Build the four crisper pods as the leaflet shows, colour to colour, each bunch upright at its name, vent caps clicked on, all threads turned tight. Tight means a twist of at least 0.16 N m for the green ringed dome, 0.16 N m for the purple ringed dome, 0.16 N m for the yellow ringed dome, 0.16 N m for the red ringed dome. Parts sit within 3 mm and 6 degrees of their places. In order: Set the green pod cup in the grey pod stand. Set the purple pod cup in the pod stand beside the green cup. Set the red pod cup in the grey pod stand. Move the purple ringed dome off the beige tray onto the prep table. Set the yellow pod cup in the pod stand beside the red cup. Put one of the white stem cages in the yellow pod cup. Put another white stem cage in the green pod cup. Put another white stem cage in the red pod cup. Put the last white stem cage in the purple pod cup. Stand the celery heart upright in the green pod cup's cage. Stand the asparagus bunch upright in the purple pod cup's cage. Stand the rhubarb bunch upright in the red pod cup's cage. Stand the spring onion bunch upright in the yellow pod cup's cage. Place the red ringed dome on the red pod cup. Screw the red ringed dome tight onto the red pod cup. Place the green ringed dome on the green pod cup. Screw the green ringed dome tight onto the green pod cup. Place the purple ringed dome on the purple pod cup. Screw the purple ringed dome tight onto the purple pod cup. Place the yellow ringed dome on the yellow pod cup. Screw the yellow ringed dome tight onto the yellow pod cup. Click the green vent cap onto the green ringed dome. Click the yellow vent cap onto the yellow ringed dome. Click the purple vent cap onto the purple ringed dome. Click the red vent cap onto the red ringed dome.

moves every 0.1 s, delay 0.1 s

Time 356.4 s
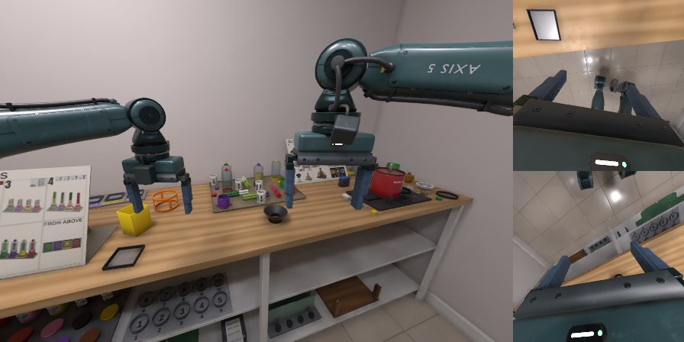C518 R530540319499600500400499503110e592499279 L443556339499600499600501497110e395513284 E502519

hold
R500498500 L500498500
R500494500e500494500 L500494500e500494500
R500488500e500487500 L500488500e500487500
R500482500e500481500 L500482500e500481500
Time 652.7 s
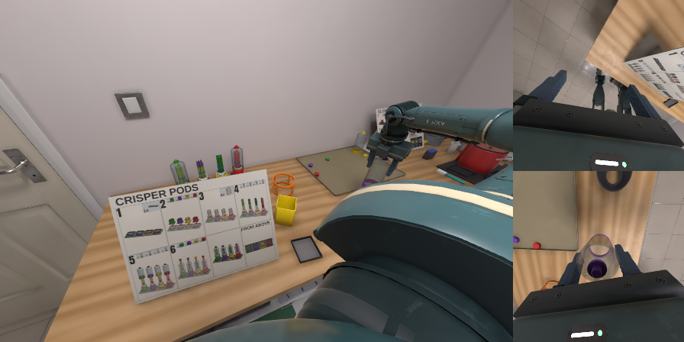C535 R613593379517598511557500418058e610526299 L382550273500600499575501566110e385506199 E459536

hold
B500500501
B500500506
B500499515
B499498526
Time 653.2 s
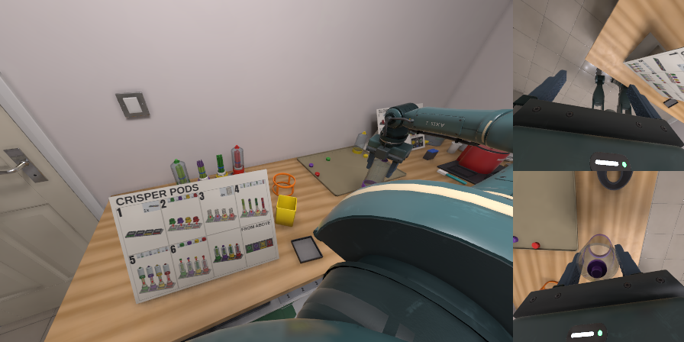C535 R613593379517598511557500418058e609526300 L382550273500600499575501566110e385506198 E459536

B498497537
B498497547
B499496556
B499495563
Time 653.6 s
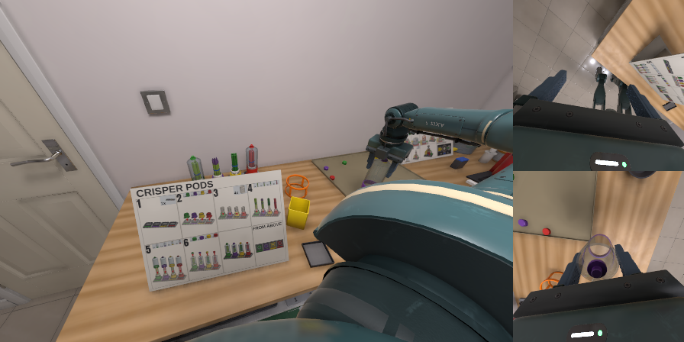C535 R613593379517598511557500418058e608526302 L382550273500600499575501566110e385506197 E459536

B498495569
R500500500 B497495574
B497494578
B498494579
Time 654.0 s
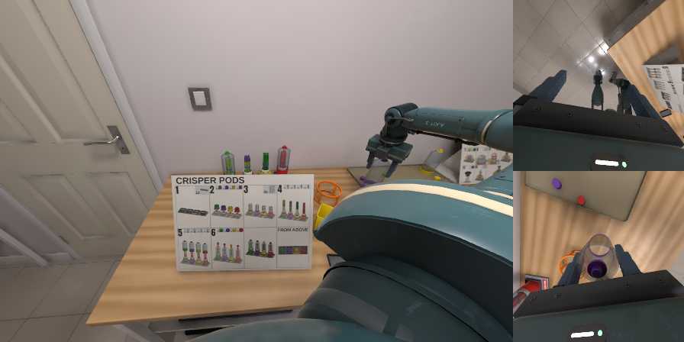C535 R613593379517598511557500418058e608526303 L382550273500600499575501566110e386506196 E459536

B498494579
B498495577
B498495574
B498495570
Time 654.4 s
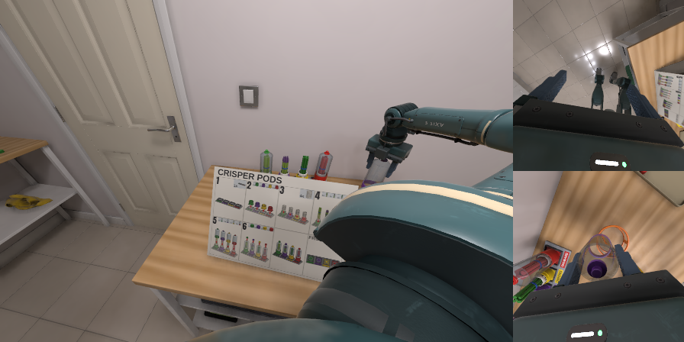C535 R613593379517598511557500418058e610526300 L382550273500600499575501566110e385506199 E459536

B498495563
B498496555
B499497547
B499497537
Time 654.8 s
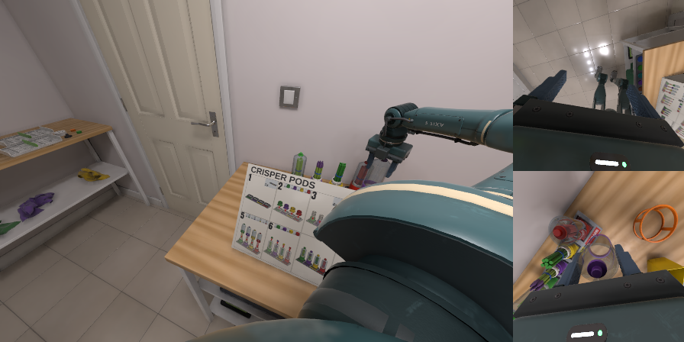C535 R613593379517598511557500418058e608526301 L382550273500600499575501566110e385506197 E459536

B499498527
B499499516
hold
hold
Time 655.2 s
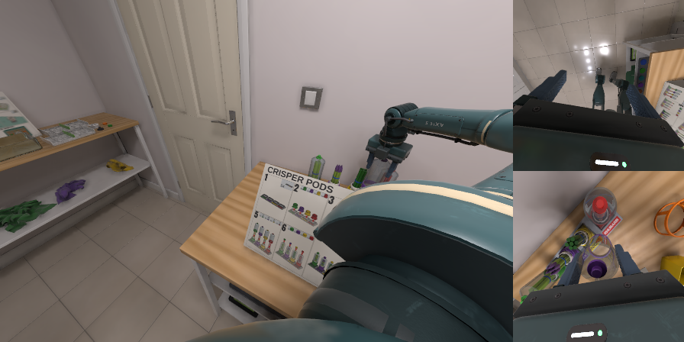C535 R613593379517598511557500418058e610526299 L382550273500600499575501566110e385506199 E459536

hold
hold
hold
R500491500
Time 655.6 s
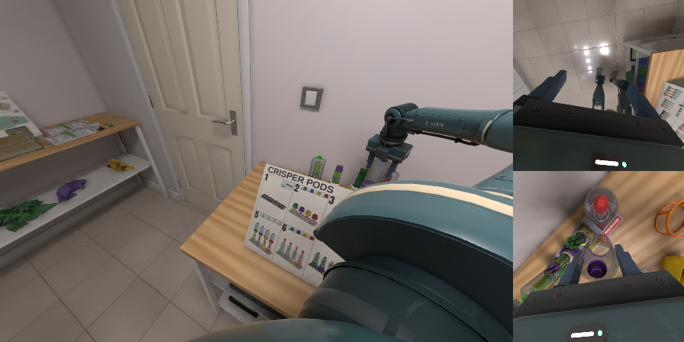C535 R613593379517598511557500418058e610526299 L382550273500600499575501566110e385506199 E459536

R500480500
R498465502500496500500
R496454504500491500500
R491457509500481500500
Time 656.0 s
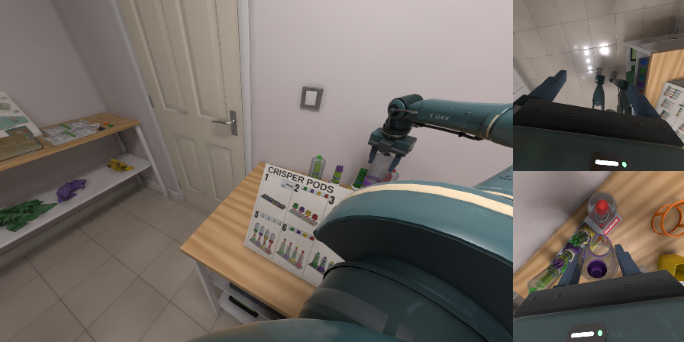C535 R612579380516598512562500422058e609524298 L382550273500600499575501566110e385506199 E459536

R487467514500472500500
R484480517500467500500e497507511
R483489517500464500500e497510512
R482495517500463500500e496510513
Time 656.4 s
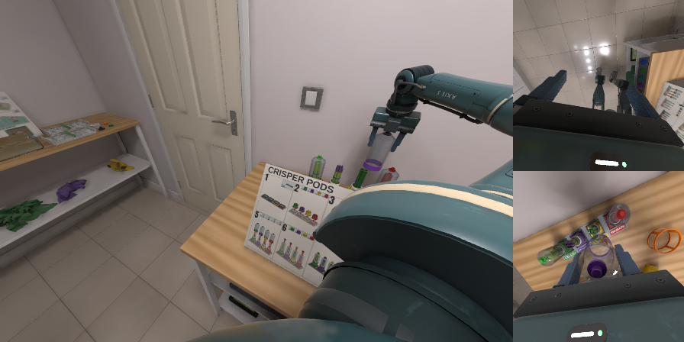C535 R606569386510598518588500452058e608526303 L382550273500600499575501566110e385506199 E459536

R482498516500464500500
R482499516500464500500
R483499516500464500500
R483501515500464500500
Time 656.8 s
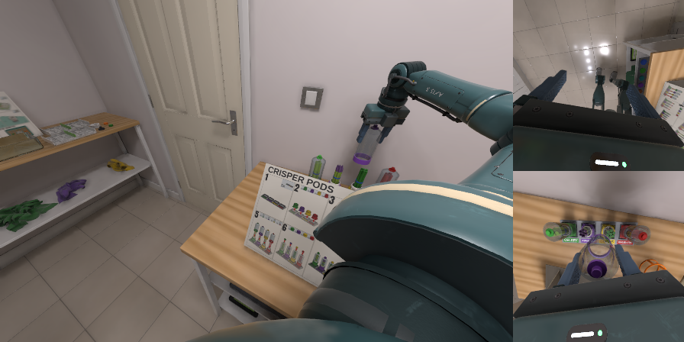C535 R599568393499598520600500504058e605530309 L382550273500600499575501566110e385506199 E459536

R482503515500464500500
R483506515500464500500
R484510514500466500500
R487516511500472500500
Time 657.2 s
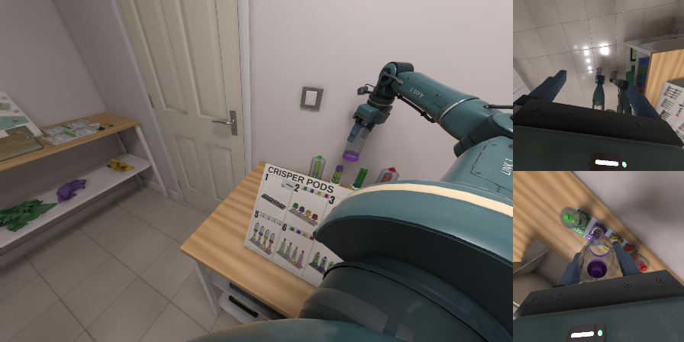C535 R591570399489598517584500555058e600535318 L382550273500600499575501566110e385506199 E459536

R491519507500481499500
R496515503500490500500
R499508501500497500500
R500503500
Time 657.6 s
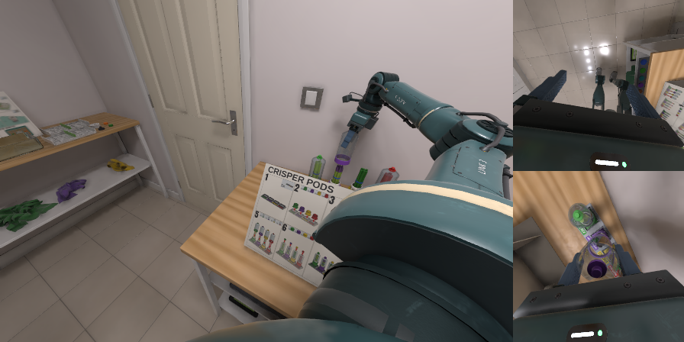C535 R588577402485598514568500573058e598538321 L382550273500600499575501566110e385506199 E459536

hold
hold
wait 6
R501500500
hold
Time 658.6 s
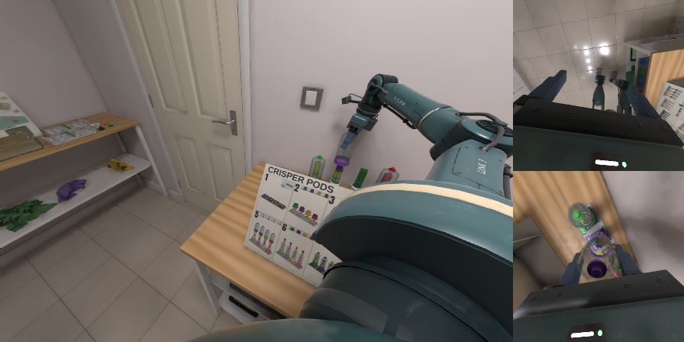C535 R588577402486598514568500573058e598537320 L382550273500600499575501566110e385506199 E459536

hold
hold
R501507499
R501515498
